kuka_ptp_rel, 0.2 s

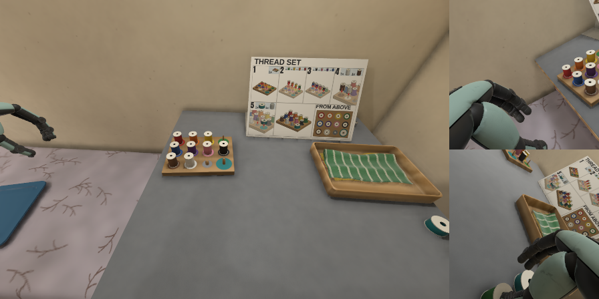R joints 126 143 -120 105 144 -74 -35, 338 -531 78, -1 4 -100, 82 57 1, 42, tips 12 12 105, 18 66 106, 4 67 105. L joints 67 122 -43 115 135 -57 43, 477 366 232, 0 -33 -94, -100 -3 1, 36, tips 13 -15 104, 18 -64 105, 3 -64 105. Torso joints 142. Base. Head 0 28. Camera 222 0 454, 73 0 -69, 0 -100 0

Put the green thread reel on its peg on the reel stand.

R: PTP_REL {A1 -0.49, A2 -0.54, A3 -2.56, A4 -2.55, A5 1.09, A6 1.45, A7 -4.39}
R: GRIP(42.1)
L: PTP_REL {A1 -0.17, A2 -0.16, A3 -0.17, A4 0.05, A5 -0.29, A6 0.25, A7 -0.03}
L: GRIP(36.8)
SET_torso({t1 1.3})
